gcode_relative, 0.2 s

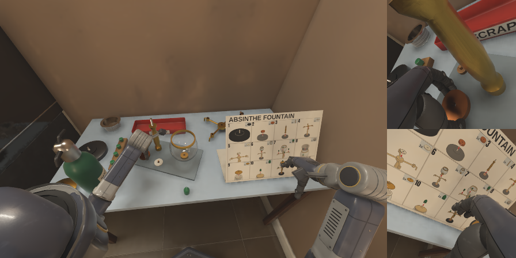R 463 -233 132, 0 0 -100, 98 20 0, 96, tips 15 -12 123, 21 106 124, 4 106 125, -13 107 122, -28 104 102. L 464 404 24, 0 0 -100, -54 -84 0, 47, tips 15 -15 124, 24 -77 125, 6 -76 125, -10 -41 58, -21 -40 53. Base. Head 18 43. Camera 112 26 617, 70 22 -68, 30 -95 0

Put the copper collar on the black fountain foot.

T2 G91 G1 X-0.1 Y0.1 Z7.7 A0.0 B0.0 C0.0 S32.0
